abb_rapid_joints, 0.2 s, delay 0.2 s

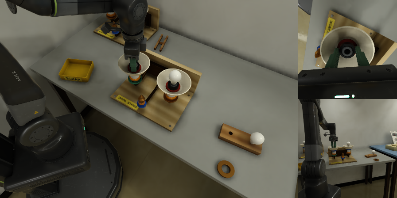R joints -26 15 93 0 72 -132, 440 112 160, 0 0 -100, 38 93 0, 40. Torso joints 294. Camera 320 -379 661, 20 53 -83, 95 -32 2
MoveAbsJ [-26.0,14.9,93.0,0.0,72.0,-132.0], vmax, fine, tool0;
g_MoveTo 39.7;
Set_torso [293.7];

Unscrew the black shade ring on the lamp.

MoveAbsJ [-26.1,14.8,93.0,0.0,72.2,-164.0], vmax, fine, tool0;
g_MoveTo 54.7;
